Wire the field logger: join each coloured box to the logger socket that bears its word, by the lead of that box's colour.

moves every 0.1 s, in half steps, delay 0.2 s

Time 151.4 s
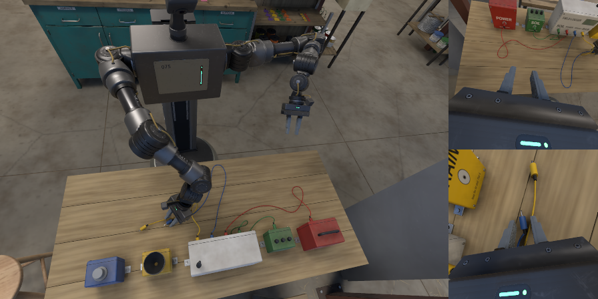C558 R471757305457584467439500579031e458661348 L599693389500571429400500501031e626651492

hold
hold
hold
hold
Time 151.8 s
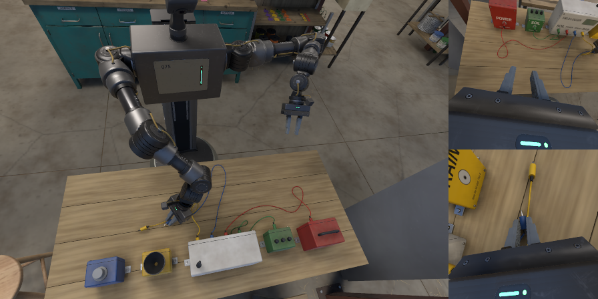C558 R471757305457584467439500579013e458661348 L599693389500571429400500501031e626651492

hold
hold
hold
hold
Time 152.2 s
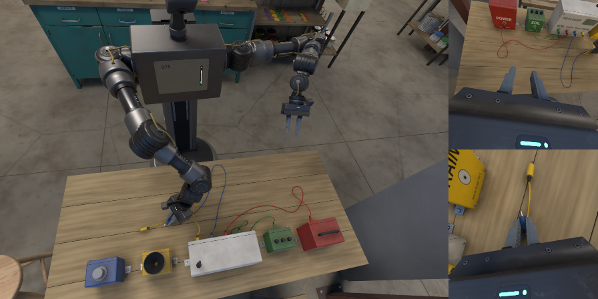C558 R471757305457584467439500579013e458661348 L599693389500571429400500501031e626651492

hold
hold
hold
hold
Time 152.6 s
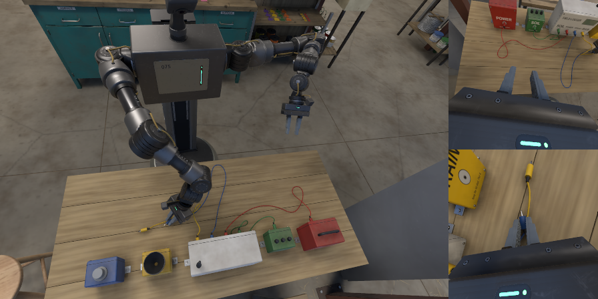C558 R471757305457584467439500579013e458661348 L599693389500571429400500501031e626651492

R494484508
R487466518500496500500e479454487
R469448529500484500500
R447436538500472500500
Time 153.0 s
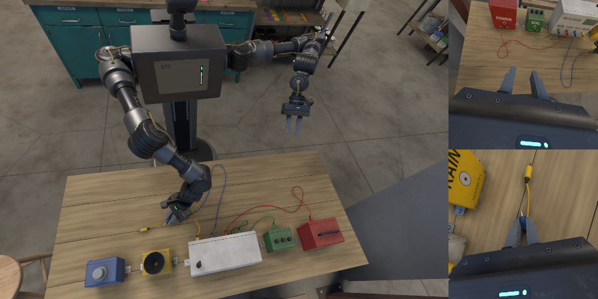C558 R470754307457584466438500578013e456657347 L599693389500571429400500501031e626651492

R419434543500464500500
R396442541500460500500
R379456533500458500500e375430478
R371466525502456501500e365444486
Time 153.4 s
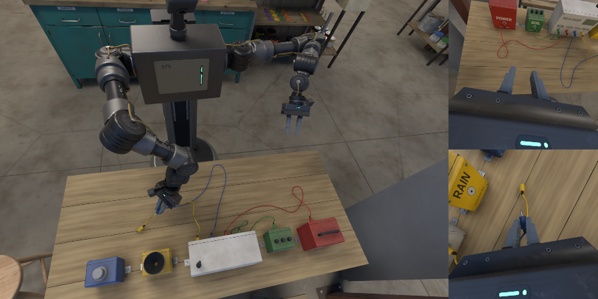C558 R455741315467584457421500561013e437639340 L599693389500571429400500501031e626651492

R367482509502456501500e343466492
R370496495500456500500
R384512470500458500500
R402524448500462500500
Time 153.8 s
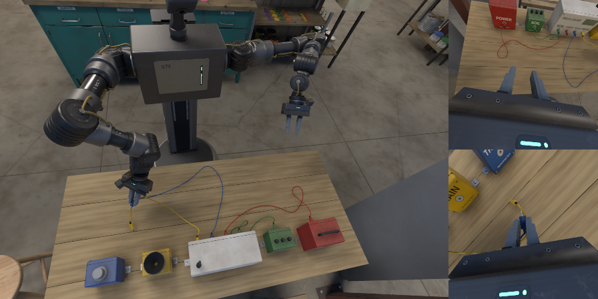C558 R428737317482584449406500533013e404631338 L600694389500571429400500501031e626651492

R434530420500460500500e313568547
R469534396500458500500e351592548
R495530385498460499500e406594533
R513524393498464499500e463568513
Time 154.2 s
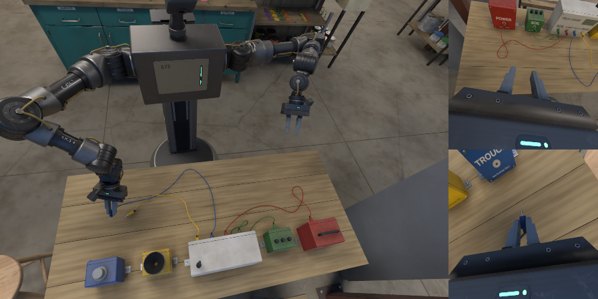C558 R414742302497584446400499505013e368644346 L599693389500571429400500501031e626651492

R523516410498470499500
R525512429498478499500 L501502498
R520508448498488499500 L500500500
R516506465
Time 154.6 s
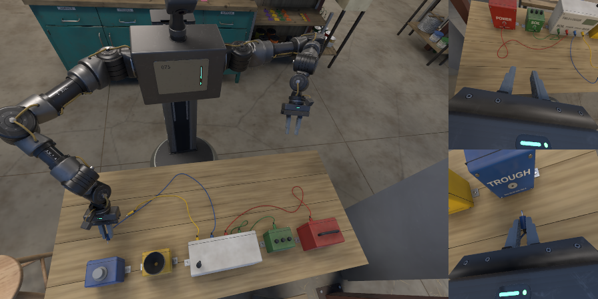C558 R417747283509584446401500484013e365653346 L599693389500571429400500501031e626651492

R510502480
hold
hold
R503500500
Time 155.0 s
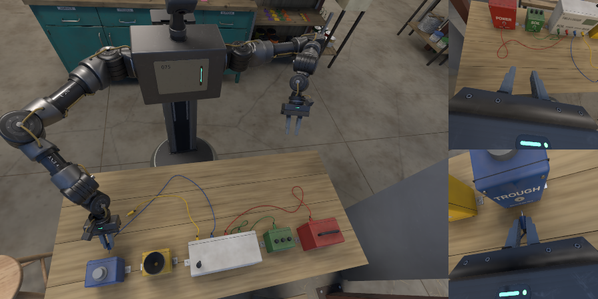C558 R418747278510584446402500482013e368655345 L599693389500571429400500501031e626651492

R503500490
R503500480
R502500477
R501500478499500502500
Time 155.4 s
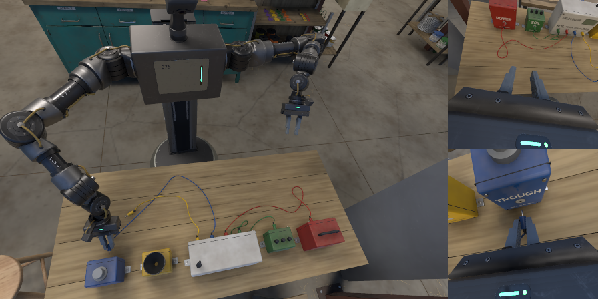C558 R419747276510584446402500482013e369655344 L599693389500571429400500501031e626651492

R503500482
R504500488
R503498490
R502498487
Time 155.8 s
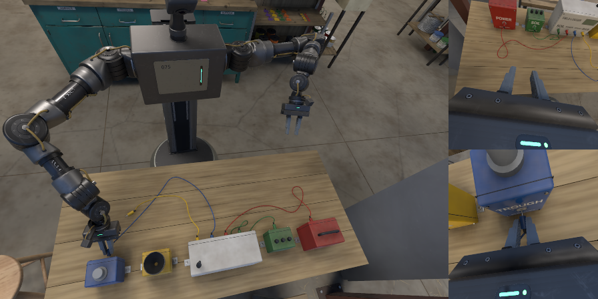C558 R419748273509584446402499482013e372655343 L599693389500571429400500501031e626651492

hold
hold
hold
R501498496
R498498503
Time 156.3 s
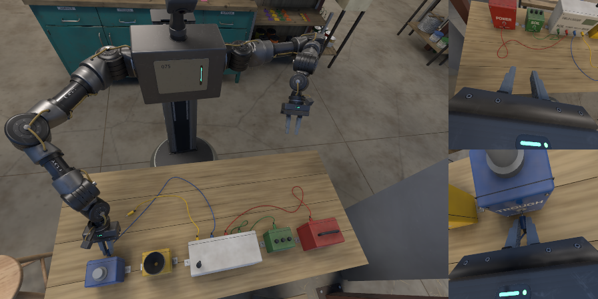C558 R419748273509585447402499482013e372656343 L599693389500571429400500501031e626651492

R498496506 L501500498
R498496506
R500496503
R500498497
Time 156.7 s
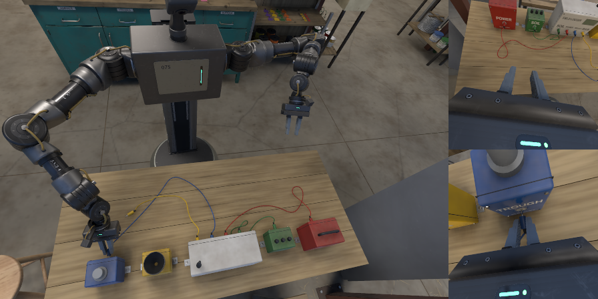C558 R419747273509584446402499482013e371655343 L599693389500571429400500501031e626651492

R500500493 L498500499
R500500490
R501500491
R501498491
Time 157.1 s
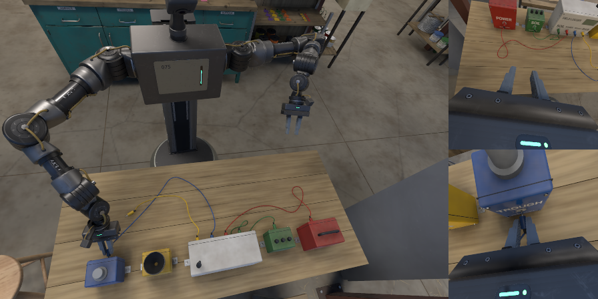C558 R419747272509584446402499482013e372655343 L599693389500571429400500501031e626651492

R503498492500500500500 L502500501
hold
hold
hold
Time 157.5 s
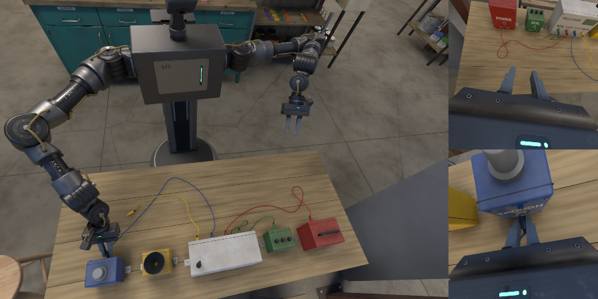C558 R419747271509584447402499482013e373655343 L599693389500571429400500501031e626651492

R503498492
R502498487
R505498484 L500500500
R505498479
R506498475
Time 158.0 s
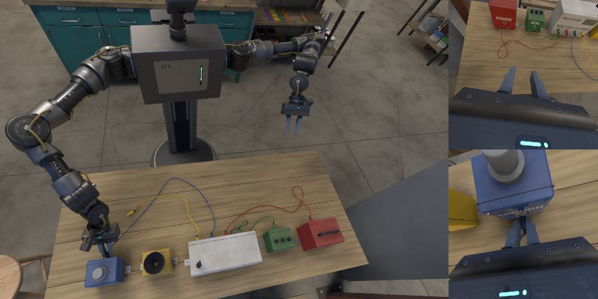C558 R420747271509585447402499482013e373656342 L599693389500571429400500501031e626651492

R506498472
hold
hold
hold
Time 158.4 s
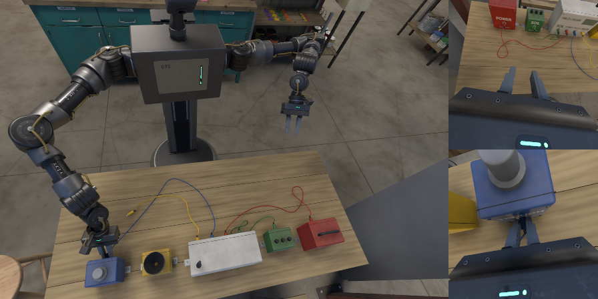C558 R420747269509585448402499482013e375656342 L599693389500571429400500501031e626651492

R503496490e498494499
R502496497
R502496501
R502496504
R502496504
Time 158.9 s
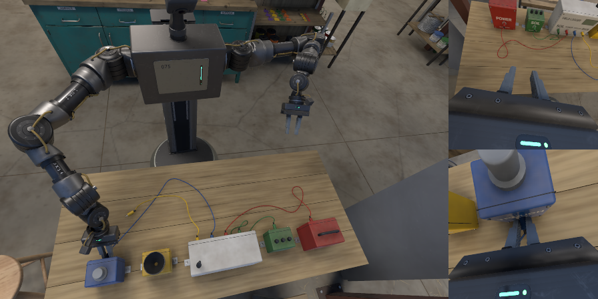C558 R420747269509584447402499482013e375655342 L599693389500571429400500501031e626651492

R501496506 L500500500
hold
hold
R500498503
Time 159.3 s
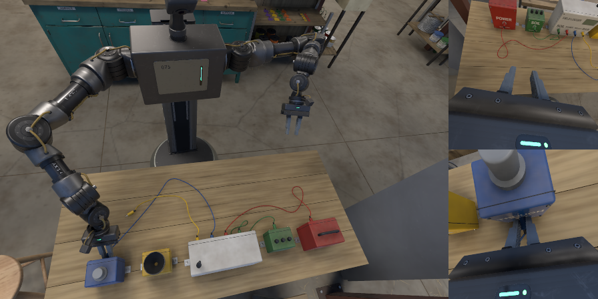C558 R420747269509584446402499482013e374655342 L599693388500571429400500501031e626651492

hold
hold
hold
R499498502500500500518
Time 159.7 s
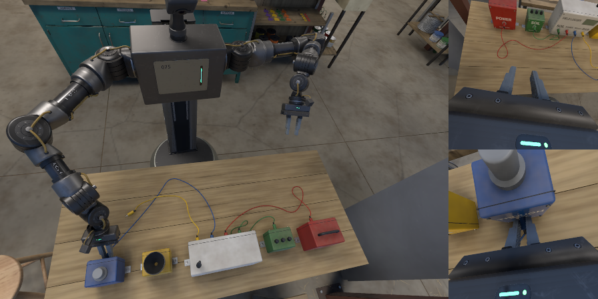C558 R420747269509584446402499482013e374655342 L599693388500571429400500501031e626651492

hold
hold
hold
R499500502
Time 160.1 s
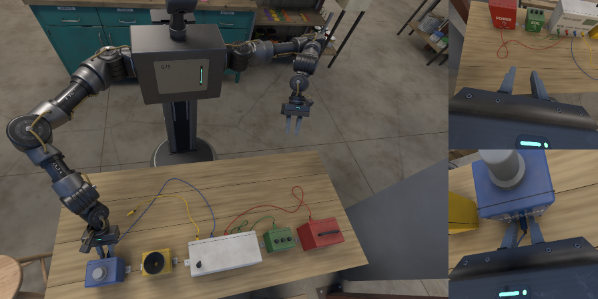C558 R420747269509584446402499482031e374655342 L599693389500571429400500501031e626651492

R501490513
R502478528500502500500
R506468546498516499500
R511468560497532500500
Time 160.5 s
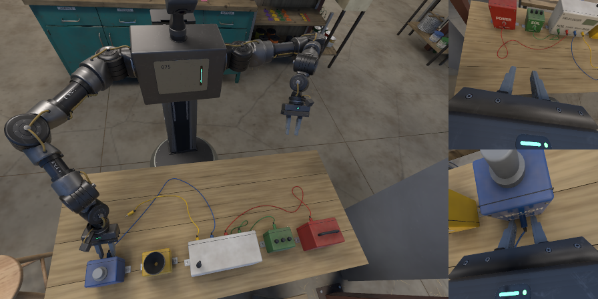C558 R420745272509584446402499482031e372654343 L599694388500571429400500501031e626651492

R524472572494546501500 L500500503
R532478585494554501500e569484473 L502500501
R538484594494558501500e605484465 L501500498
R541490594493560502500e640484464
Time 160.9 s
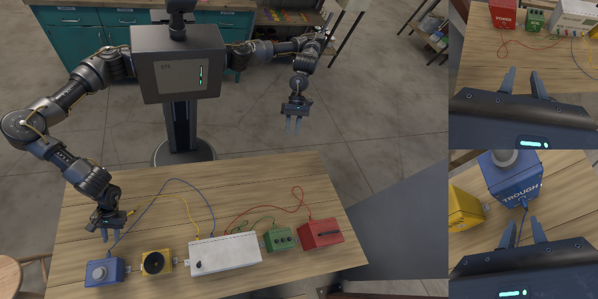C558 R424739287493582443401500512031e377650341 L599693389500571429400500501031e626651492

R543500593492560504500e670478470
R543506591494560505500e688468486
R536512583495556506500e681472503
R529516573495550506500e654486516
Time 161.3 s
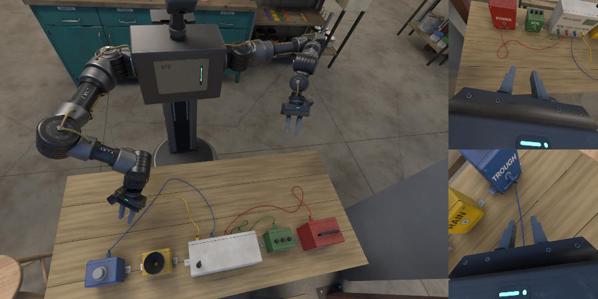C558 R432739306469579447414501551031e409645335 L599693388500571429400500501031e626651491

R520526557496540505500e617504519
R513530539498532503500e586510518
R505528521499524502500e555514513
R499522509499516502500e531510508
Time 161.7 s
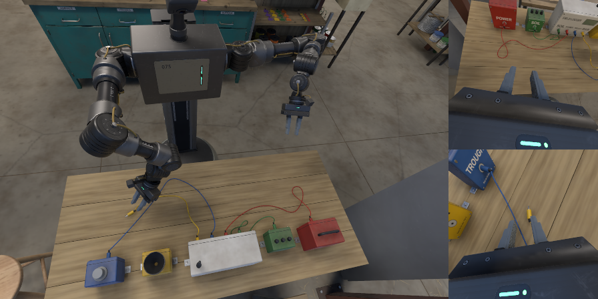C558 R437743318452576456433500574031e435644339 L599693389500571429400500501031e626651492

R496512502
R500506500 L500500503
hold
hold
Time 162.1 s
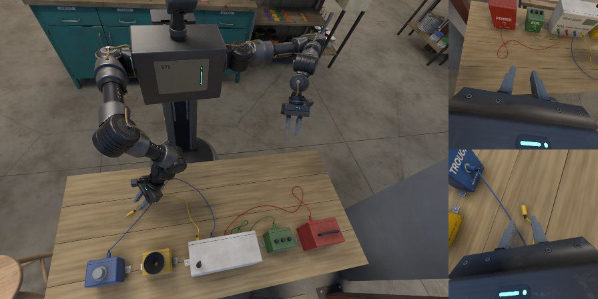C558 R437746319448576459438500579031e439646340 L599693389500571429400500501031e626651492

R489508495e500498500 L498500499
R479518487e492506497
R473528483e485516494
R467534481500498500500e479524492
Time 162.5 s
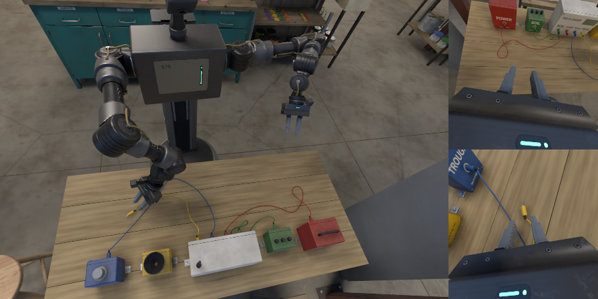C558 R435748318449575459438500578031e438646340 L599693389500571429400500501031e626651492

R471534482
R478532486500498500500
R487524491
R492514494500498500500
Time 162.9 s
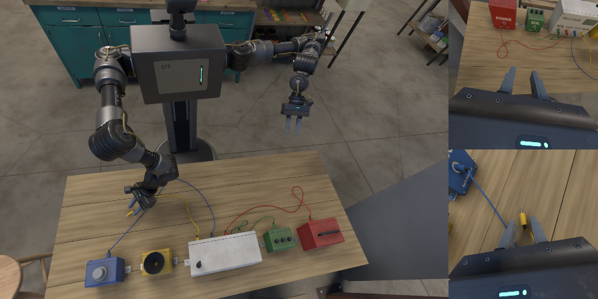C558 R430755314449575459437500578031e434652338 L599693389500571429400500501031e626651492

R497506498
R498502499
hold
R500500500500500500469
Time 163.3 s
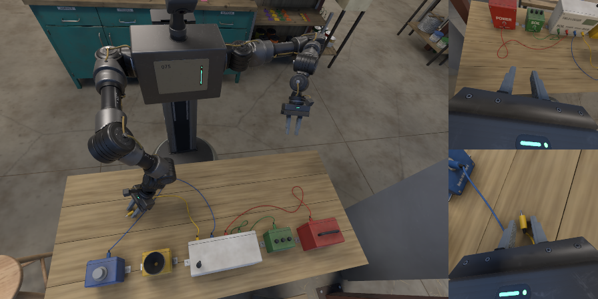C558 R428757313449575458437500577031e434653338 L599693389500571429400500501031e626651492

hold
hold
hold
hold
hold
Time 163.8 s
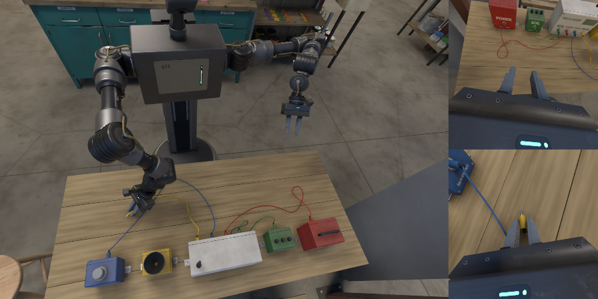C558 R428757313449575458437500577013e434653338 L599693389500571429400500501031e626651492

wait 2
R506484499500496500500
R511470498500490500500
R522456496500478500500
R535450493500466500500
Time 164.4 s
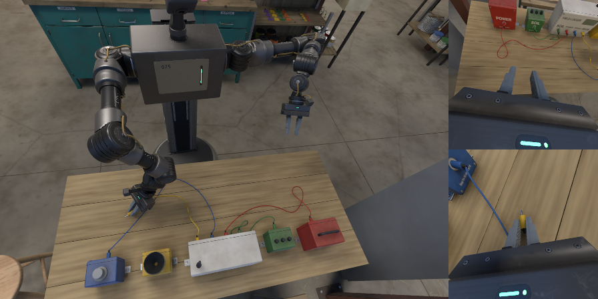C558 R430754313451576457434500575013e434650338 L599693388500571429400500501031e626651492

R553448484500454500500
R566456477500446500500
R576470467500444500500e483474500
R578488458501444498500e461498492
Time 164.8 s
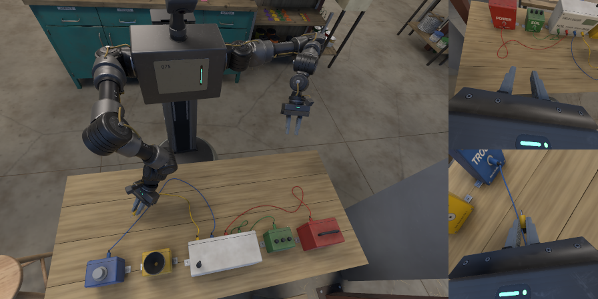C558 R440744310466575444414500551013e434640339 L599693389500571429400500501031e626651492

R574504450501444498500e437524484
R566512444501444498500e417538482
R551518440498448499500e410546484
R537518443498454499500e411546490
